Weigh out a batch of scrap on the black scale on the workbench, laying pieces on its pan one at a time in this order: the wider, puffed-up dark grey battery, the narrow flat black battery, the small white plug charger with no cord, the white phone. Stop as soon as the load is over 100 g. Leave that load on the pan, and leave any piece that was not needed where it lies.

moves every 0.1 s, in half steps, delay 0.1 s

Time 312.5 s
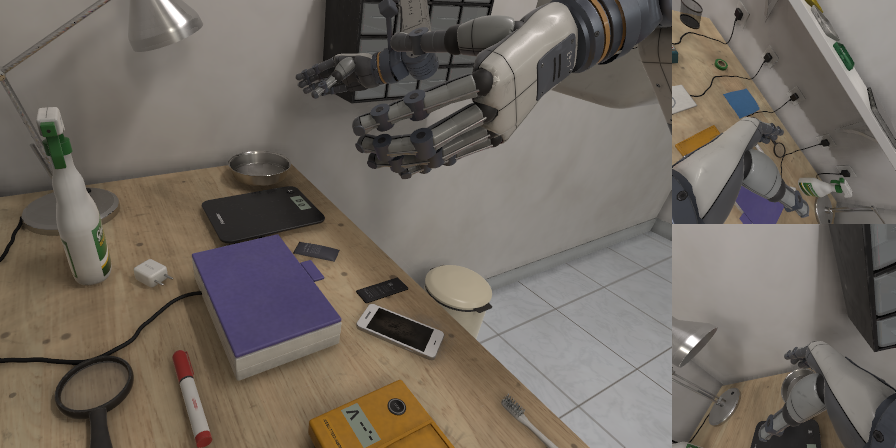C532 R493549470415545473470500595096t515488623i521606624m504606625r487607622l472604602e539485505 L514517341412527540527458587096t515512623i521394624m504394625r487393622l472396602e612540346

hold
Rm500498500
Ri498500500m500481499r500489501l500498501
Ri496500500m500456485r500458494l502476507
Ri495500500m502446462r502437467l506446496
Rm502460457r503451448l507440468
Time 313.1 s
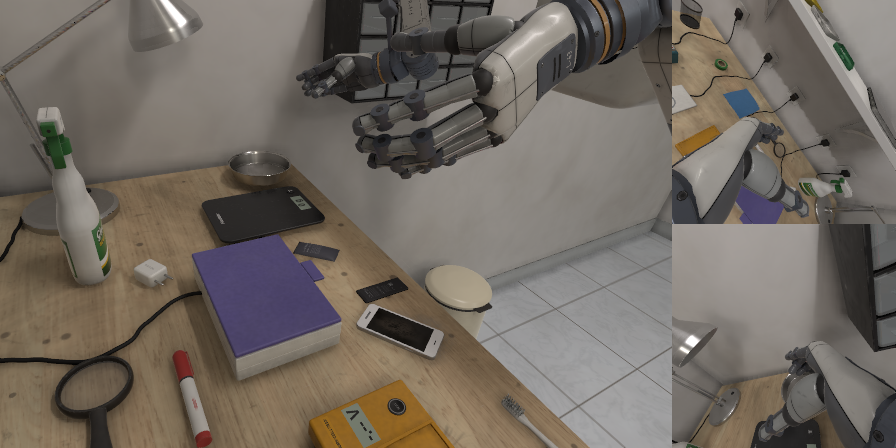C532 R493549470415545473470500595085t515488623i518605624m504571616r487575619l473588608e539485505 L514517341412527540527458587096t515512623i521394624m504394625r487393622l472396602e612540346

Ri498500500m502484470l505463455
Rl501490466
Rm500499494l500500486
Rt500501500i500499500m500500496r500501495l500501494
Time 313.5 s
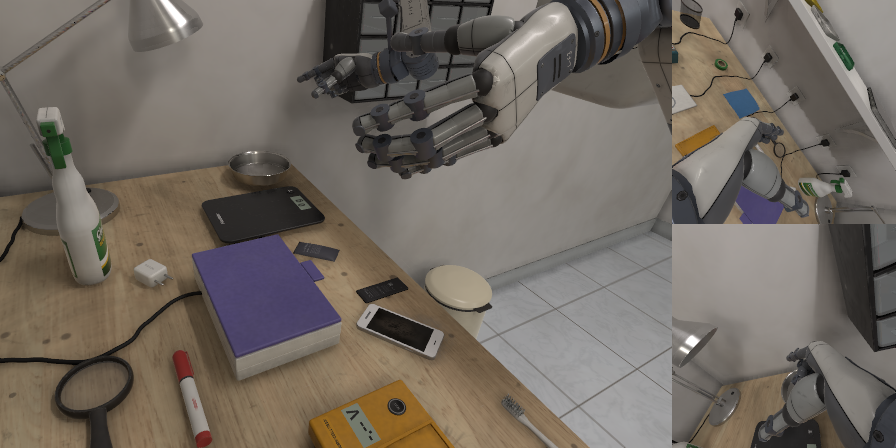C532 R493549470415545473470500595072t515488623i515605624m506544578r490540571l479538564e539485505 L514517341412527540527458587096t515512623i521394624m504394625r487393622l472396602e612540346

R504512486501504498500t500512501i500489501m500500497
R509530467502508494500t500515501i500487501
R513548450503514488500t500513499i500485495r500500499
R517562436504518486500t500511493i500486487
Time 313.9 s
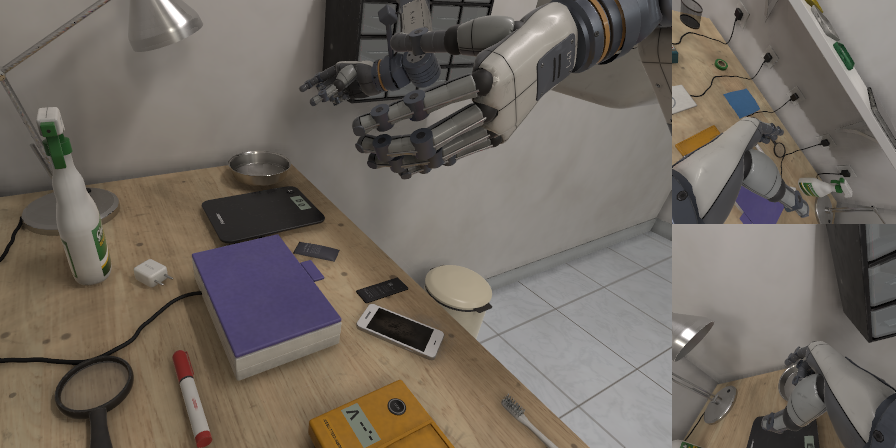C532 R494554465415548477474500597053t515501624i515593625m506544575r490541566l479539560e543493505 L514517341412527540527458587096t515512623i521394624m504394625r487393622l472396602e612540346

R522570427504520485500t500513484i500488483
R523574423503520482500t501513492i500496500m500500499e506610417
R521574423501520482500t500516495i501488498m500500497r500500497l500501498e481584408
R519574422501520482500t500500496i500499497m500499500r500499500l501500500e485572403
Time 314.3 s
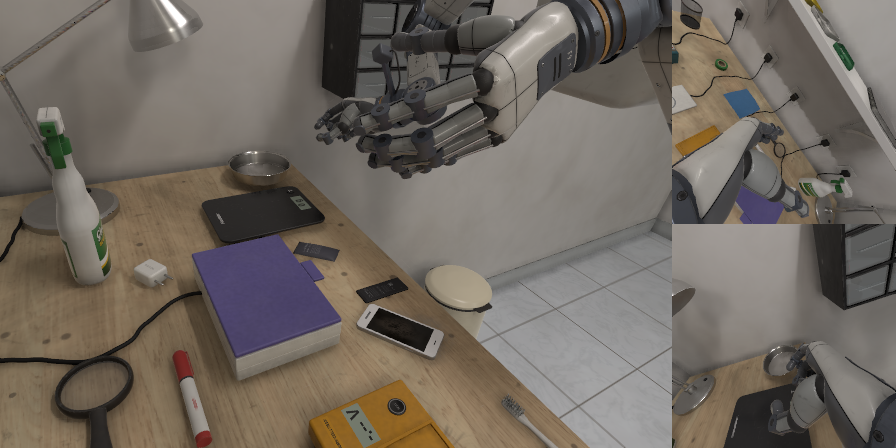C532 R499570450419558491489500599029t516517613i515579615m506544574r490540566l479539560e550520492 L514517341412527540526458587096t515512623i521394624m504394625r487393622l472396602e612540346

R521574421501520482500t500506496i501491494m500500499r500500499l500500499e496566398
R523572421498520483500t501514494i502486494m500500497r500500498l500500498
R523574421499520481500t500500497i500501497m500500501r500500501l500500501
R520574425499520481500t500490498i499511499m500500502
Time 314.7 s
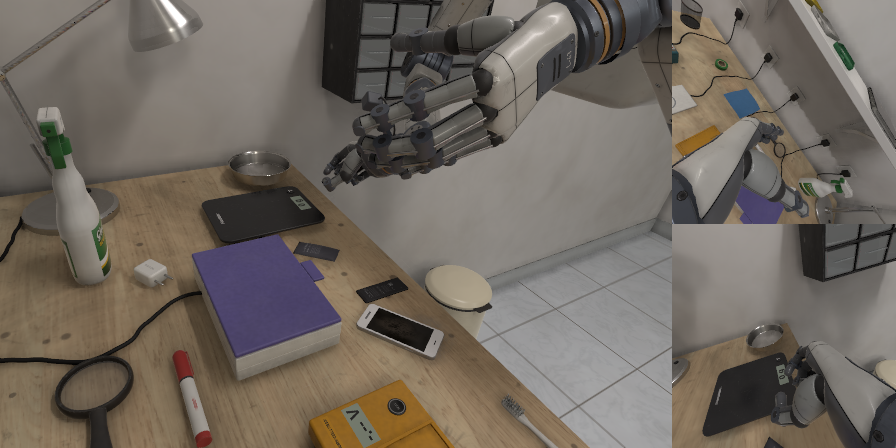C532 R503586433426568504505500600010t516529608i518564607m506544571r490540564l478539558e549535470 L514517341412527540526458587096t515512623i521394624m504394625r487393622l472396602e612540346

R519570430496520482500
R520566433496518484500e504510402
R517556445497514487500e490498414
R514544456497512487500e486490428
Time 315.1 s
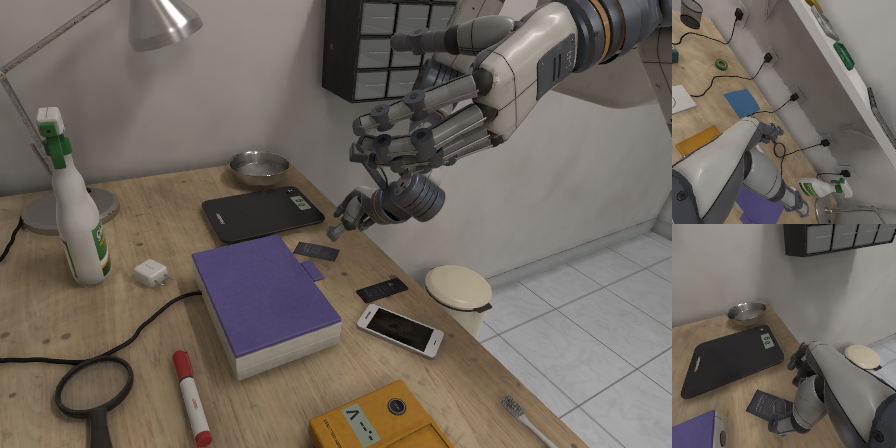C532 R508601418436576513519500598029t516516607i516578608m506544574r490540566l479539560e550540446 L514517341412527540526458587096t515512623i521394624m504394625r487393622l472396602e612541346

R507528473498508491500e492492454
R504512486e497496481
hold
hold
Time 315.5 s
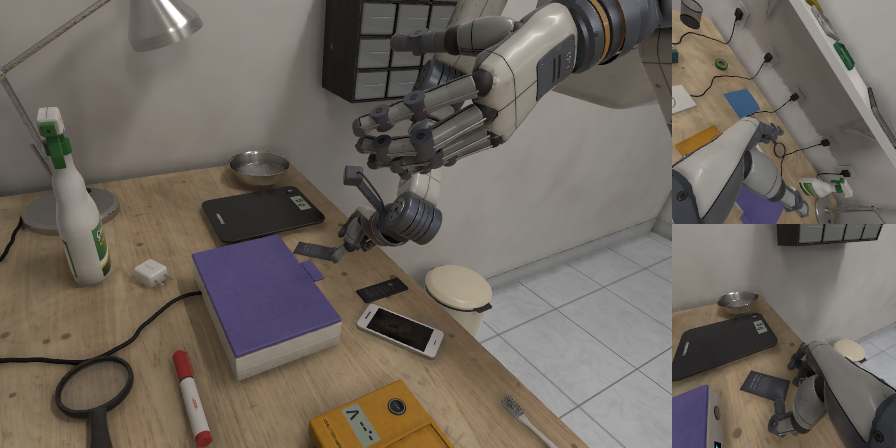C532 R509606413440579515524500597030t516516607i516578608m506544574r490540566l479539560e549539435 L514517341412527540526458587096t515512623i521394624m504394625r487393622l472396602e612541346

hold
hold
R486506507498500493500
R471510515495502486500e468490510
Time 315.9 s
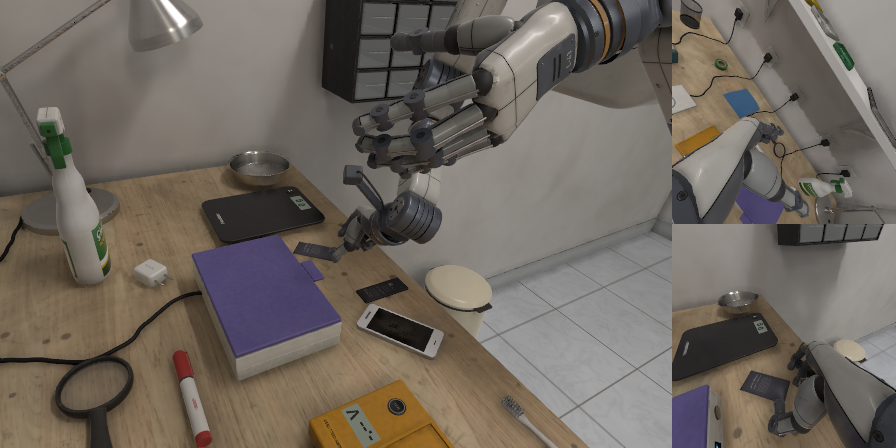C532 R509607413441579515524500597030t516516607i516578608m506544574r490540566l479539560e548539435 L514517341412527540527458587096t515512623i521394624m504394625r487393622l472396602e612541346

R464514517494502484500e458484509
R465518515496500484500e464484505
R478522513497500489500e476490496
R488520507498500493500e488492493
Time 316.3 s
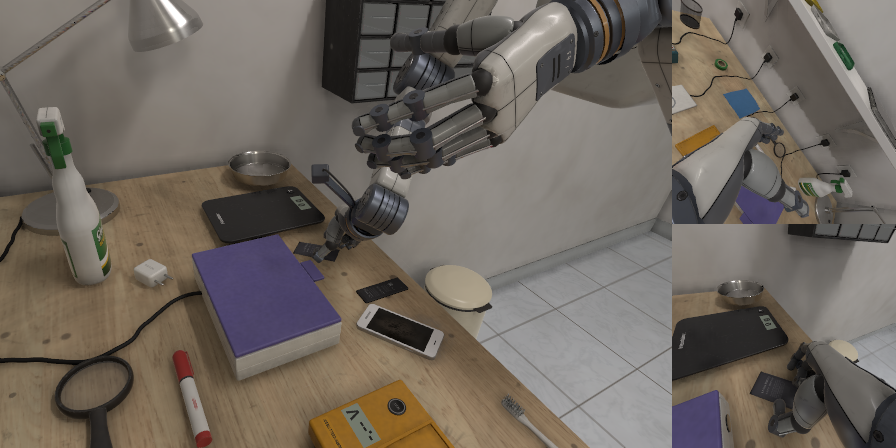C532 R502611417450586513525500597030t516516607i516578608m506544574r490540566l479539560e541536437 L513517341412527540526458587096t515512623i521394624m504394625r487393622l472396602e612540346

R493510502e496496493
Re499500498
R500500500
hold
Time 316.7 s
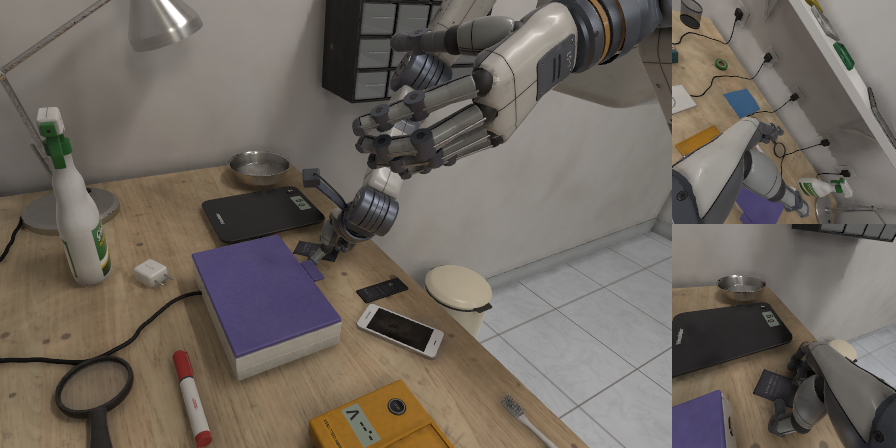C532 R501613418452587512525500597030t516516607i516578608m506544574r490540566l479539560e540535436 L514517341412527540526458587096t515512623i521394624m504394625r487393622l472396602e612540346

hold
R500502500t500499500
R500508500
R500512500
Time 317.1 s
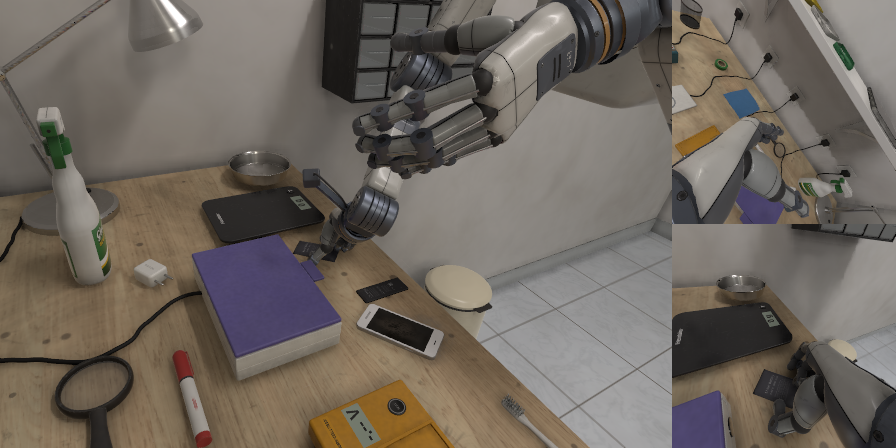C532 R501613418452587512525500597030t516516607i516578608m506544574r490540566l479539560e540535436 L514517341412527540527458587096t515512623i521394624m504394625r487393622l472396602e612540346

R500500500
hold
hold
hold
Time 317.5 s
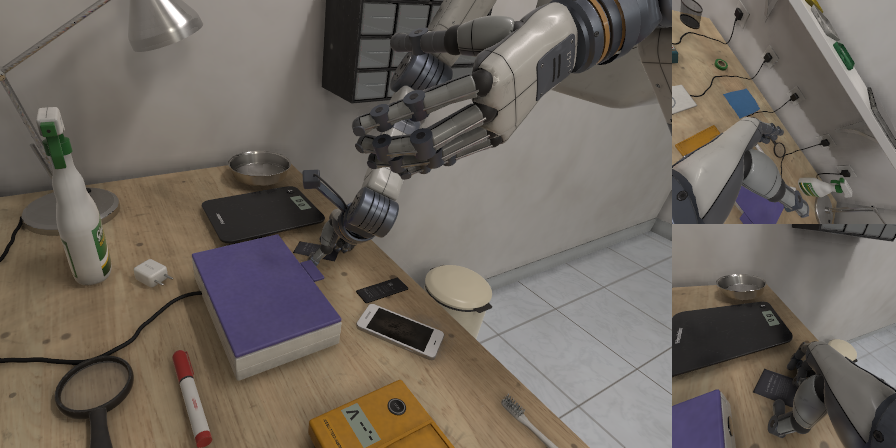C532 R501613418452587512525500597030t516515607i516578607m506544574r490540566l479539560e540535435 L513517341412527540527458587096t515512623i521394624m504394625r487393622l472396602e612540346

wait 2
Rt500502499i500499500
R500502500t500502500i500498500r500500499l500500499
Rt500504499i500496499m500500497r500500497l500500497
Rt500504499i500495499l501500497
Rt500504499m500500497r500500497
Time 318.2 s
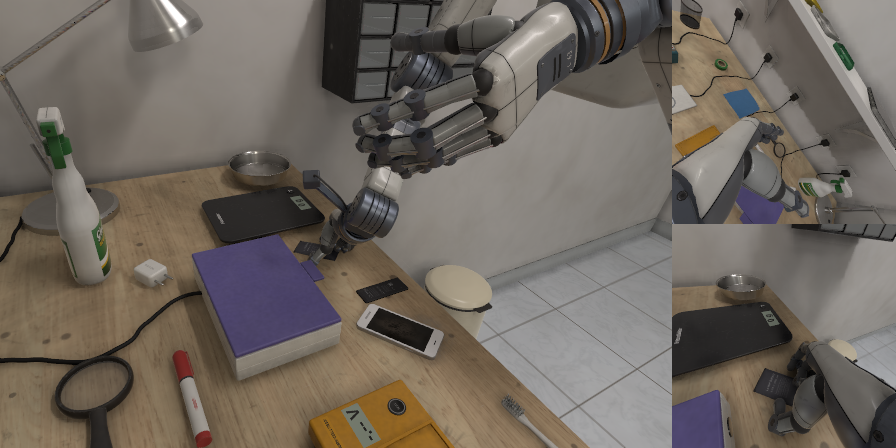C532 R501613418452587512525500597027t516518607i516576607m506544573r490540565l479539559e540535435 L514517341412527540527458587096t515512623i521394624m504394625r487393622l472396602e612540346

Rt500503500i500497500m500500497r500500497l501501497
Rt500503500i500498500m500500497r500500497
Ri500498500m500500497r500500497l500500498
Rt501502500m500500497r500501498l500500498
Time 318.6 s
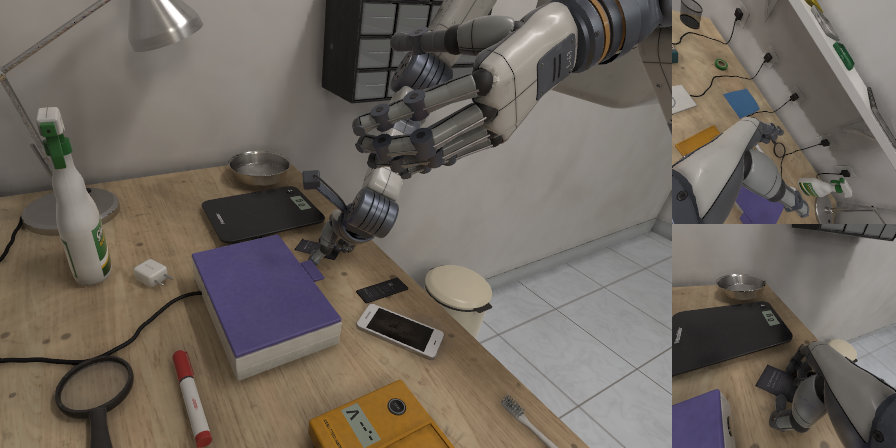C532 R501613418452587512525500597021t516522606i517572607m506544569r490540561l479540555e540535435 L514517341412527540527458587096t515512623i521394624m504394625r487393622l472396602e612540346

Rl500501499
Ri500498500m501500500r499502500
Rm500500501l500500501
hold
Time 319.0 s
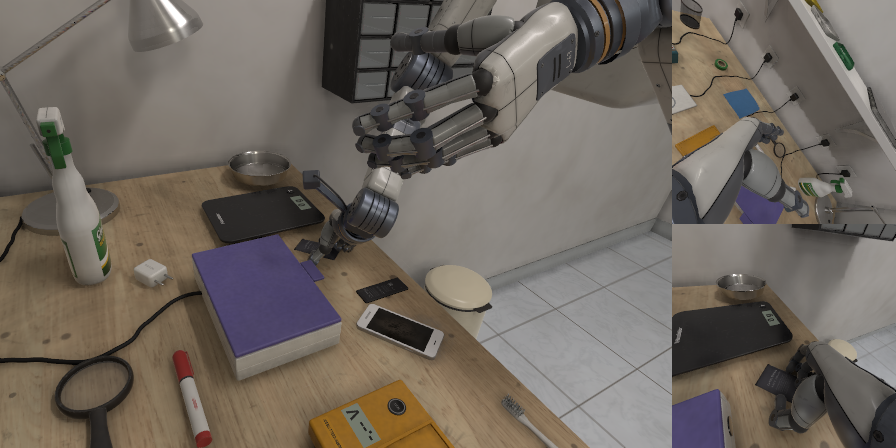C532 R501613418452587512525500597021t517522606i517572607m506544566r490541559l479541553e540535435 L514517341412527540527458587096t515512623i521394624m504394625r487393622l472396602e612540346

hold
R498488501e485494508
R493474502501498504500e476490520
R486466505503490513500
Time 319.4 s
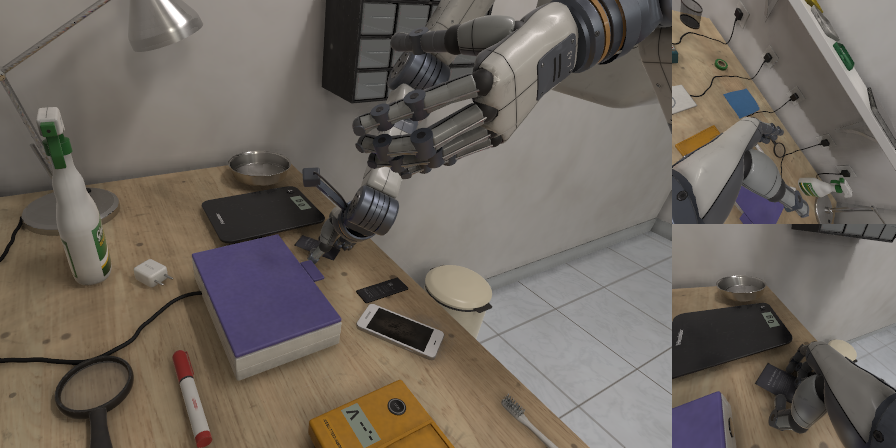C532 R500611418451586512524500597021t517522606i517571607m506544567r490542560l478540554e539534436 L514517341412527540527458587096t515512623i521394624m504394625r487393622l472396602e612540346

R481464507505482520500t500502500i500498500m500500501r500500501
R474466512504478524500
R467472514504476524500
R458476516503474521500t500503499i500498499
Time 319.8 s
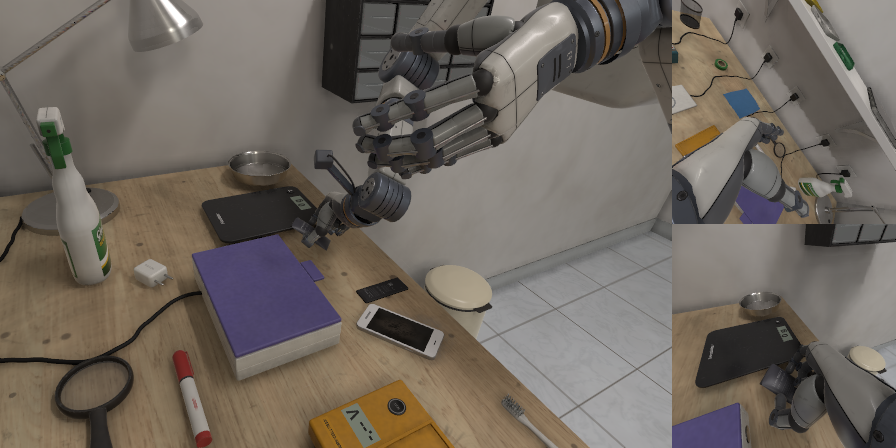C532 R495604420438578506511501599019t517523607i517571607m506544568r490542560l478540555e536533443 L514517341412527540527458587096t515512623i521394624m504394625r487393622l472396602e612540346

R450478518501472519500
R444478522499470512500
R440478523498468506500
R437480520501468498500e460460547
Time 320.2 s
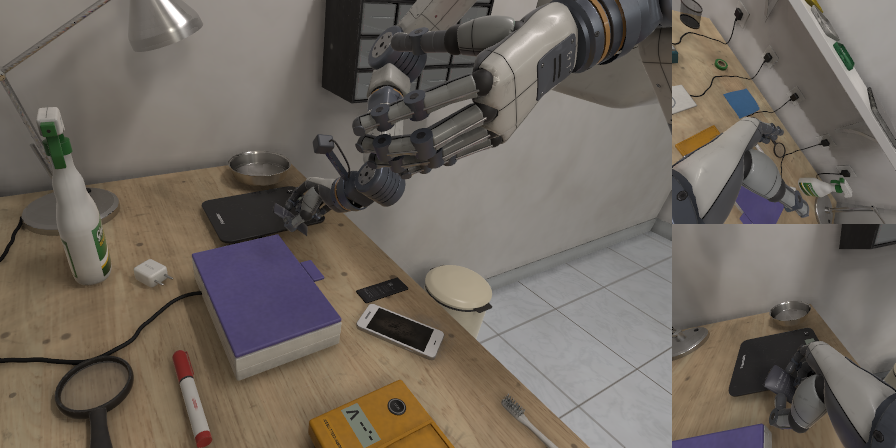C532 R484599424430570492489500599019t517523606i517571607m506544568r490542560l478540555e531530453 L514517341412527540527458587096t515512623i521394624m504394625r487393622l472396602e612540346

R439486519503468488500e453450537
R446498517505472483500e456450525
R451510514507474481500e451446504
R464522509508476479500e449446480
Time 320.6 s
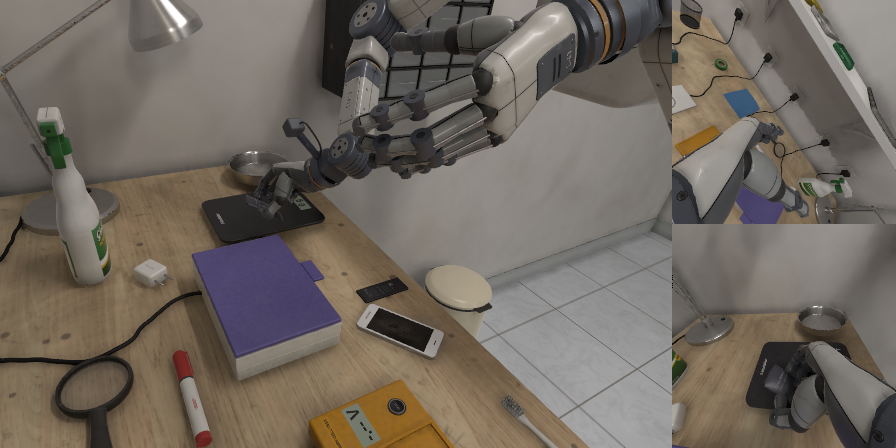C532 R471598427440577479467500594019t517523606i517571607m506544568r490542560l478540555e522520461 L514517341412527540527458587096t515512623i521394624m504394625r487393622l472396602e612540346

R473532507510480478500i500497499e458454464
R484534506509484482500i500496499m500500499r500500499e474474460
R491530502507490489500t500503499l500500499e488490466
R499518502503496495500i501495499m500500498r500500498l500501499e497500481
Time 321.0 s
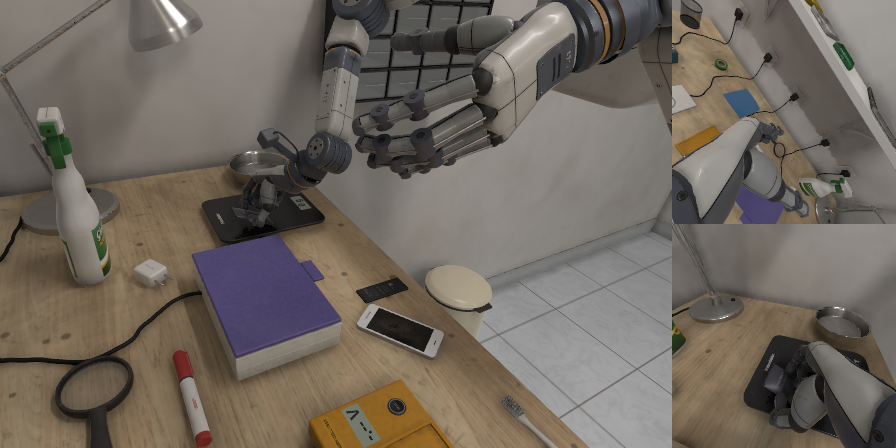C532 R466605429454586476454500589019t517523606i517571608m506544567r490542560l478540554e514511455 L513517341412527540527458587096t515512623i521394624m504394625r487393622l472396602e612540346

R502508501i500496499l500501499
Rt500502499i500497499
Rm500500501r500500501l501500501
hold
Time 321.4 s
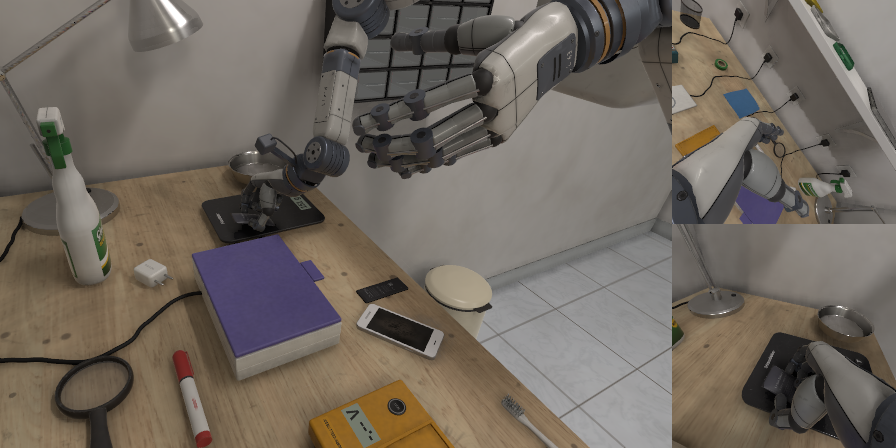C532 R467606429456587477453500588019t517523606i517571608m506544566r490542559l478541553e513511453 L514517341412527540527458587096t515512623i521394624m504394625r487393622l472396602e612540346

R500506500l501499501
R500510500
R500512500
R500512500
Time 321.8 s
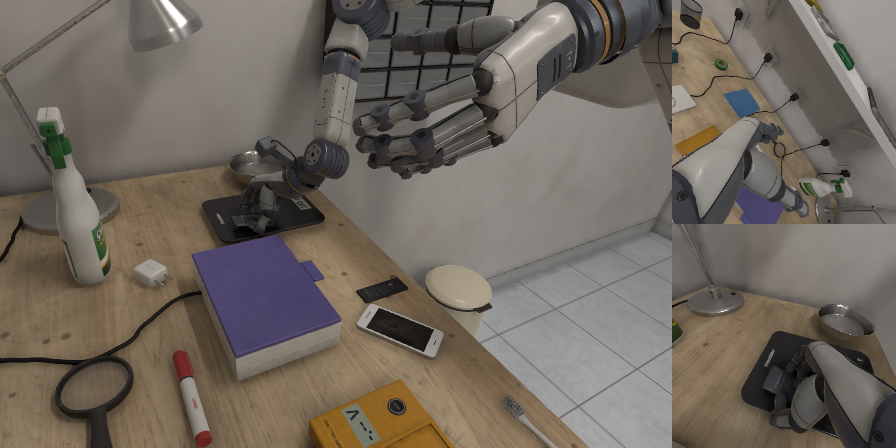C532 R467608429456587477453500588020t517523606i517571608m506544567r490542560l479540554e514512452 L514517341412527540527458587096t515512623i521394624m504394625r487393622l472396602e612540346

R500512500
R500512500
R500500500
hold
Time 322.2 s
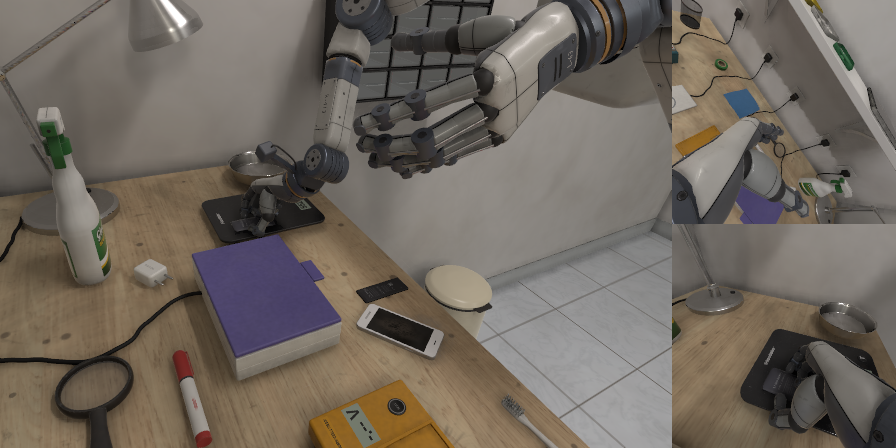C532 R467609429455587477453499588020t517523606i517572608m506544567r490542560l479540554e515514451 L514517341412527540527458587096t515512623i521394624m504394625r487393622l472396602e612540346

hold
hold
hold
hold
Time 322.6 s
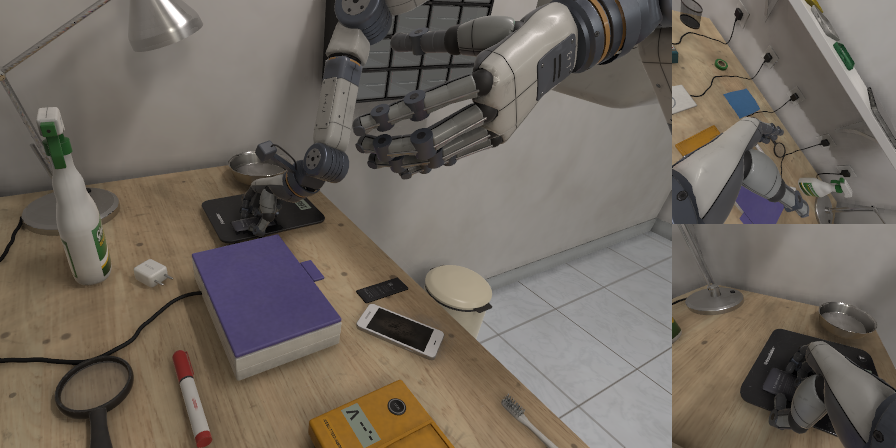C532 R467609429456587477453500588020t517523606i517572608m506544567r490542560l479540554e515513451 L514517341412527540527458587096t515512623i521394624m504394625r487393622l472396602e612540346

Rt500502500m500500501
Rt500501500i500498500
Rt500499500i500501500m500500499
Rt500498500i500503500m500500499
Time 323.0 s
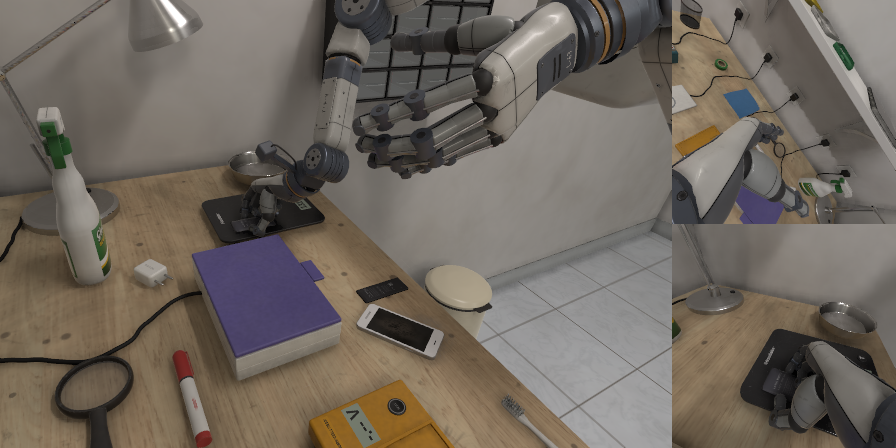C532 R467609429456587477453500588020t517522607i517571608m506544568r490542560l479540554e515513451 L514517341412527540527458587096t515512623i521394624m504394625r487393622l472396602e612540346

Rt498496500i499505500
Rt499494501i499506500m500500503r500500502l500500502
Rm500500505l500499502
R500500500t498498500i499504500m500500505r500500502l500499503
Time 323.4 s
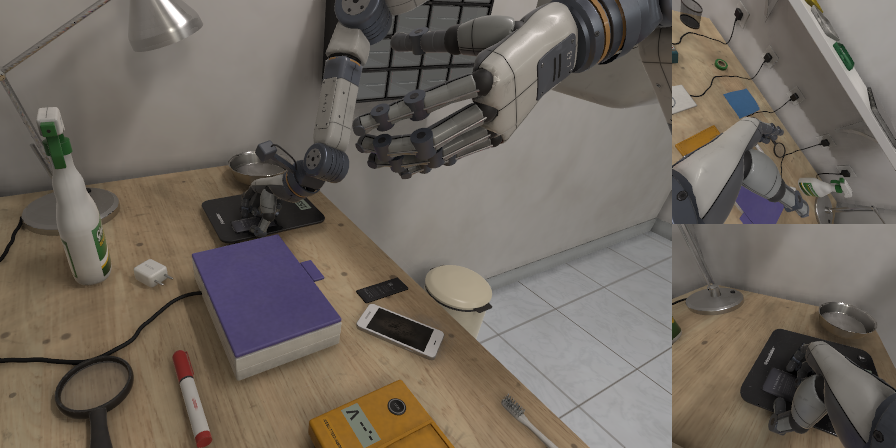C532 R467609429456587477453500588028t516517607i516577608m506544569r490541561l479540556e515513451 L514517341412527540527458587096t515512623i521394624m504394625r487393622l472396602e612540346

Rt498499500i500503500m500500504r500500502
Rt499499500r500500502l500500502
Rt501499500i500499500r500500502
Rm500500501r500500502l501500502
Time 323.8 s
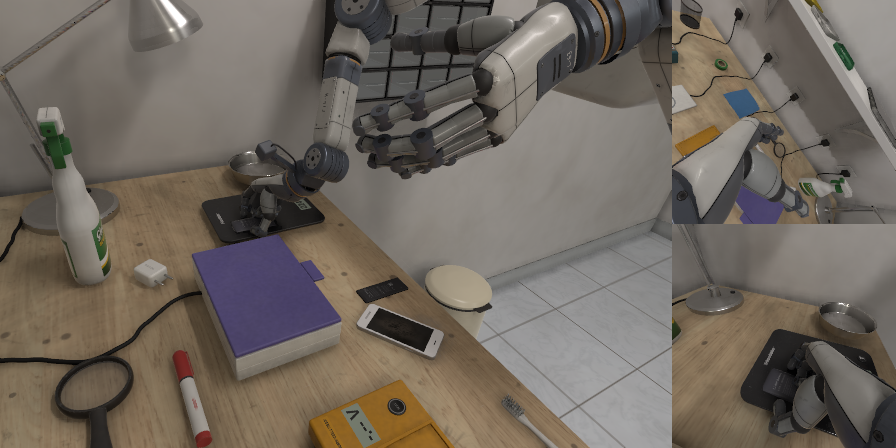C532 R467609429456587477453500588031t515516607i516580608m506544573r490541564l478539558e515513451 L514517341412527540527458587096t515512623i521394624m504394625r487393622l472396602e612540346

hold
Rr500499501
Rr500499501
Rr500499502
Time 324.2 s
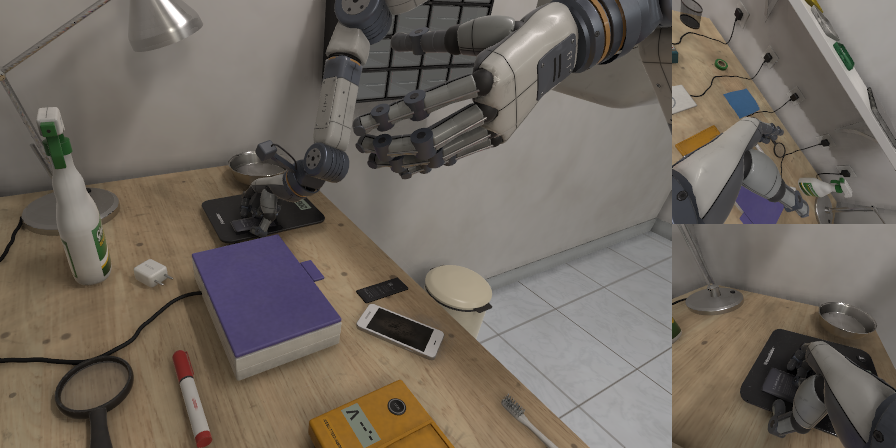C532 R467609429456587477453500588031t516515607i516578608m506544574r490541565l479539560e515513451 L514517341412527540527458587096t515512623i521394624m504394625r487393622l472396602e612540346

R501490498r500499502
R503476497498498501500m500500501
R512462493496500507500
R524456488492500514500r500500499
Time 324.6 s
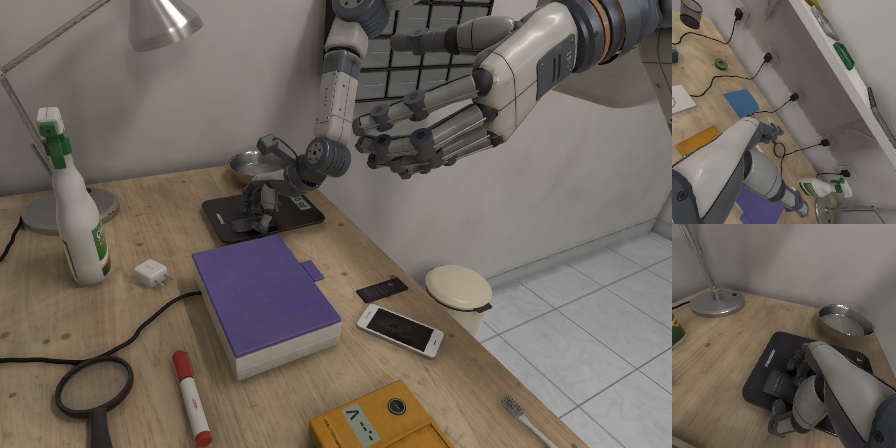C532 R467605428455586476452500588031t516515607i516578608m506543575r490540567l479539560e513511453 L513517341412527540527458587096t515512623i521394624m504394625r487393622l472396602e612540346

R541460478488500520500
R558472470488500522500
R565486466488500522500
R563496465488500522500
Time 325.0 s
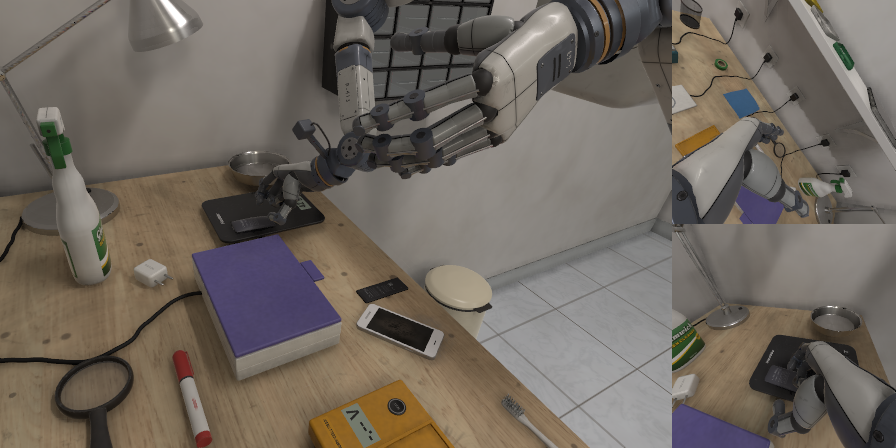C532 R477597423444577469452500588031t516515607i516578608m506543575r490540566l479539560e513510456 L514517341412527540527458587096t515512623i521394624m504394625r487393622l472396602e612540346

R556502469491500518500
R544504477492500514500
R529504485495500509500
hold
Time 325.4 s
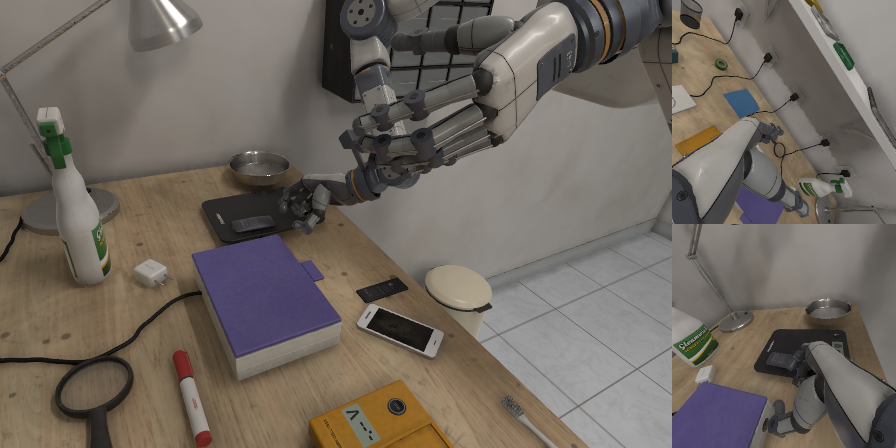C532 R487597416434566464452500588031t516515607i516578608m506543575r490540566l479539560e517517451 L514517341412527540527458587096t515512623i521394624m504394625r487393622l472396602e612540346

R502502499499500502500
hold
Rt500501500
R516502494501500496500
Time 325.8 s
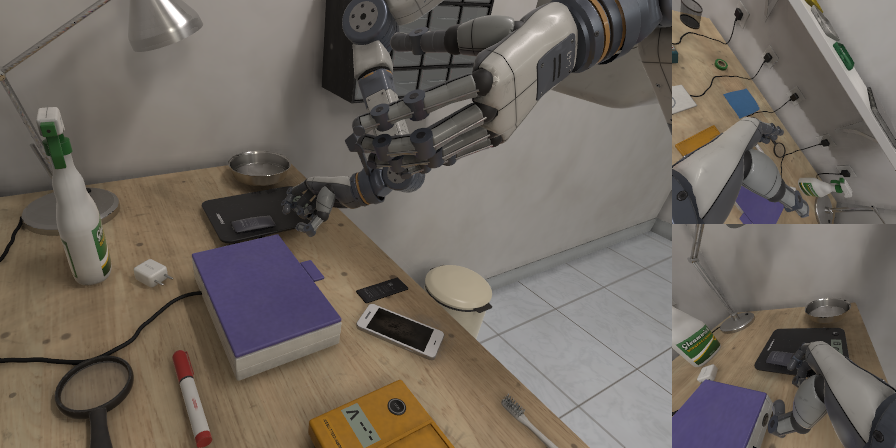C532 R488597416434565464452500588031t516515607i516578608m506543575r490540566l479539560e518518450 L514517341412527540527458587096t515512623i521394624m504394625r487393622l472396602e612540346

R540508484504500493500
R564512472505500489500
R578514465507500488500
R587514463508500486500
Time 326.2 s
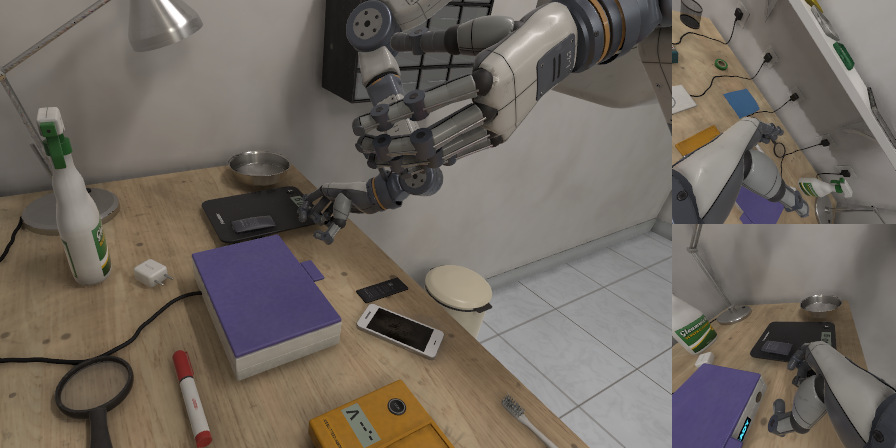C532 R498599412438570466452500588030t516516607i516578608m506543575r490540566l479539560e520521448 L514517341412527540527458587096t515512623i521394624m504394625r487393622l472396602e612540346

R589516462508500486500
R591516460508500486500
R591516460508500486500
R587514463508500486500
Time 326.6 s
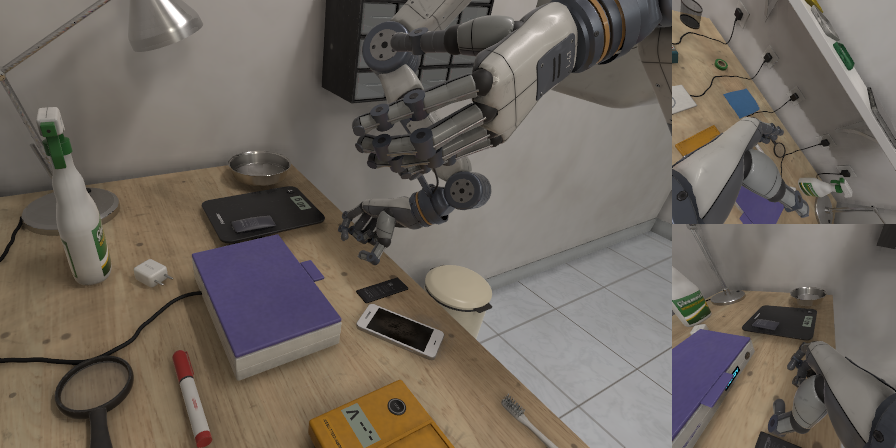C532 R518603403446579471452500588030t516516607i516578608m506544575r490540566l479539560e527527439 L514517341412527540527458587096t515512623i521394624m504394625r487393622l472396602e612540346

R577514469506500485500
R566512472506500487500
R552510477505500491500
R533506486
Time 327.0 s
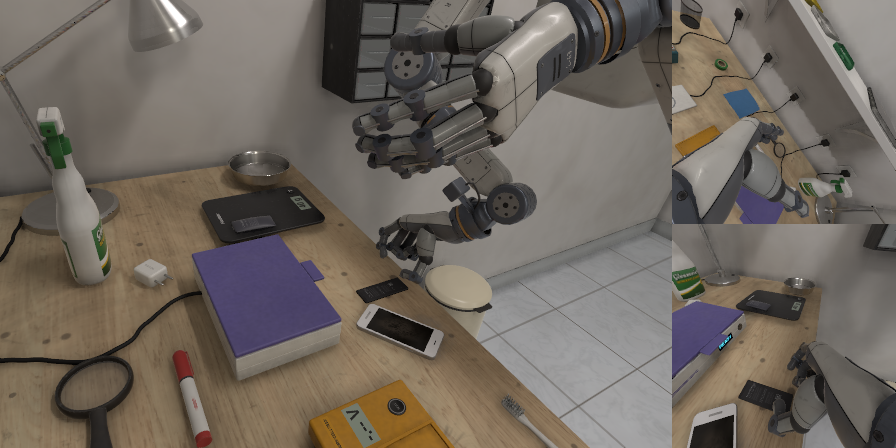C532 R534606396454585475452500588030t516516607i516578608m506543575r490540566l479539560e536532431 L514517341412527540527458587096t515512623i521394624m504394625r487393622l472396602e612540346

R512502495
hold
R500500500
hold
R491504495
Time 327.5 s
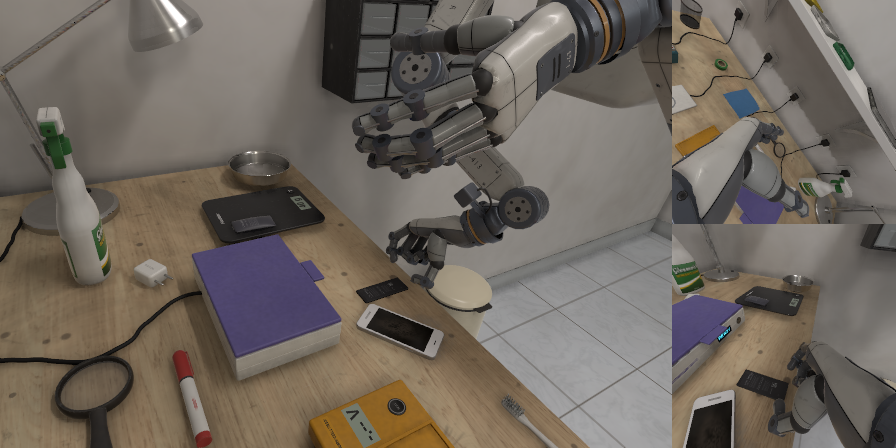C532 R537606395455586475452501588030t516516607i516578608m506544575r490540566l479539560e538533429 L514517341412527540527458587096t515512623i521394624m504394625r487393622l472396602e612540346

R476510489
R467516485502500499500
R465518484
R473518486
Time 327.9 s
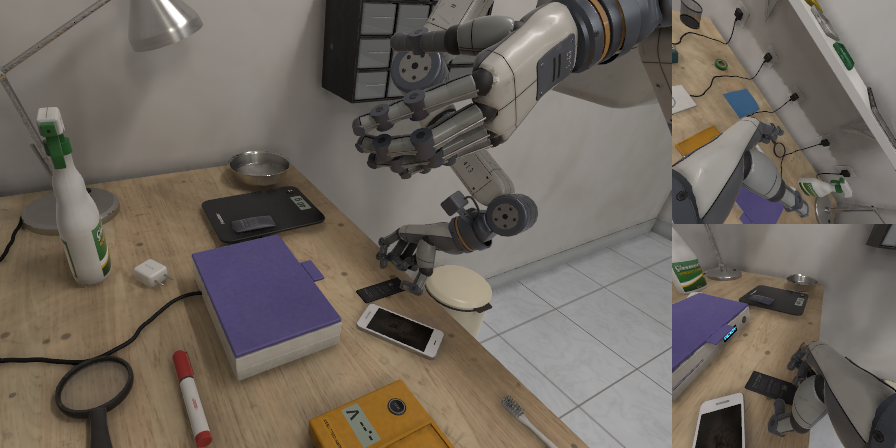C532 R532609393455586476452500588030t516516607i516578608m506544575r490540566l479539560e538532427 L513517341412527540527458587096t515512623i521394624m504394625r487393622l472396602e612540346

R480518490
R489512495
R496504499
hold
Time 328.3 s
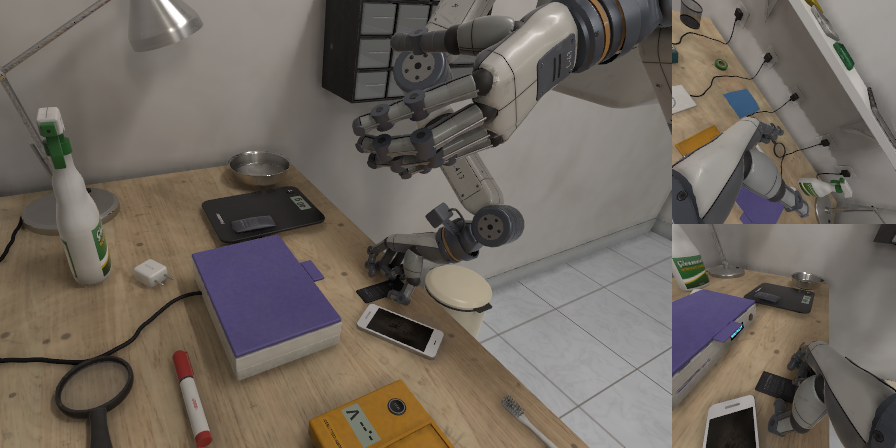C532 R528612391455586476452500588030t516516607i516578608m506544575r490540566l479539560e539532425 L514517341412527540527458587096t515512623i521394624m504394625r487393622l472396602e612540346

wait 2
R500504500
R500508500
R502512501
R502512501
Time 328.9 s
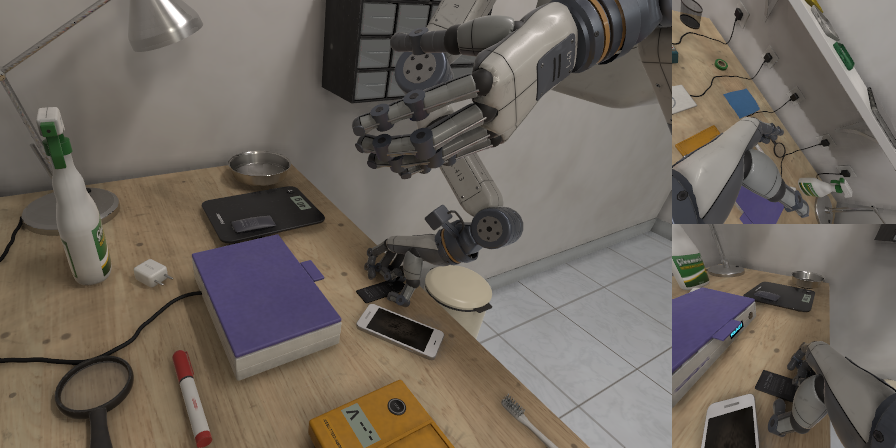C532 R528613391455586476452500588030t516516607i516578608m506543575r490540566l479539560e539532425 L514517341412527540527458587096t515512623i521394624m504394625r487393622l472396602e612540346

R500500500
hold
Ri500499500
hold
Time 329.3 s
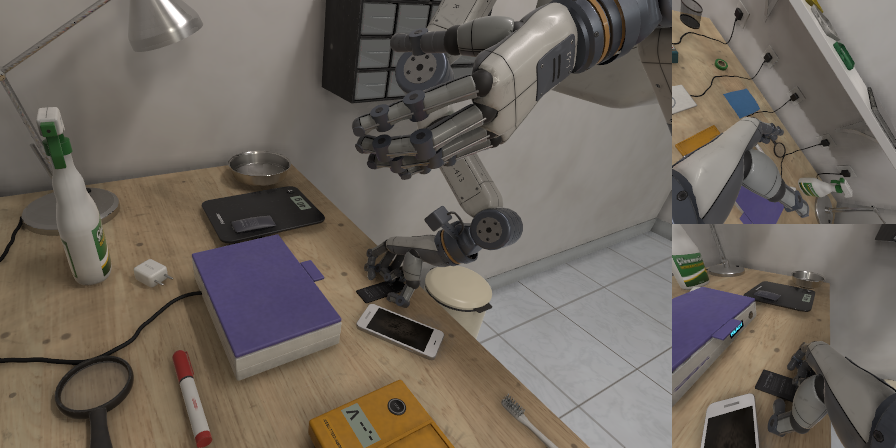C532 R528613391455586476452500588029t516516607i516578607m506544575r490540566l479539560e539532425 L513517341412527540526458587096t515512623i521394624m504394625r487393622l472396602e612540346

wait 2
R502502501t500501499
Rt500506499i500495500
hold
Ri500495501
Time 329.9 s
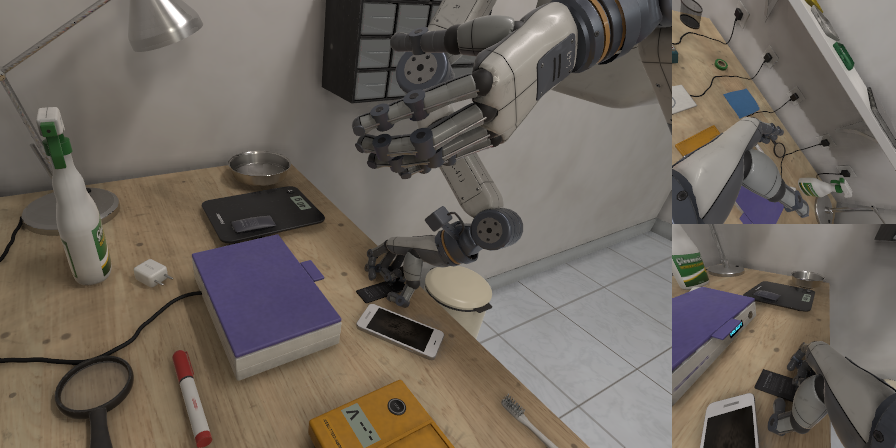C532 R528613391455586476452500588027t516518606i516576607m506544575r490540566l479539560e540532425 L514517341412527540527458587096t515512623i521394624m504394625r487393622l472396602e612540346

Ri501495500
Ri501495500
Rt501501500i501495500
Rt500496500i500495500
